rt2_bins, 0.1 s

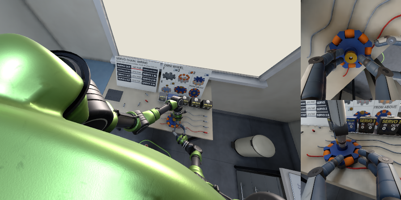R 403 -55 37, 77 56 -32, 60 -80 6, 34, tips 0 -26 145, 12 25 147, -12 25 146. L 435 2 60, 0 2 -100, -64 -77 -1, 33, tips 0 25 146, 12 -24 147, -12 -24 147. Base. Camera 85 32 1017, 38 23 -90, 52 -85 0

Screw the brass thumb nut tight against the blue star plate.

0 128 128 128 128 128 128 185 128 128 128 128 128 128 128 128 128 129 128 128 128 128 172 189 128 128 128 128 128 128 128 128 128 128 128 128
